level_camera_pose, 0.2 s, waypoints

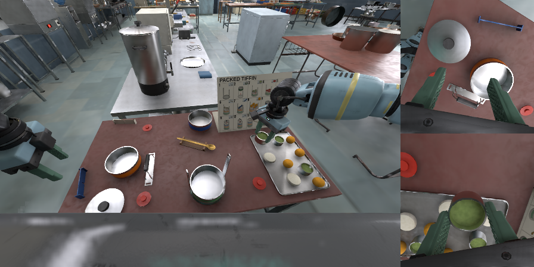R 271 440 376, 1 100 0, -46 0 89, 51. L -400 343 181, 0 100 1, -38 -1 92, 60. Base. Head 0 49. Camera 589, 0 75 66, 100 0 0
R568610344501600500454500589051 L400586295500600501462499592060 B500500500 E500500

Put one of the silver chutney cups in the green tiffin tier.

R526603335500600500470500595041 L400586295501600500462500593060 B499500500
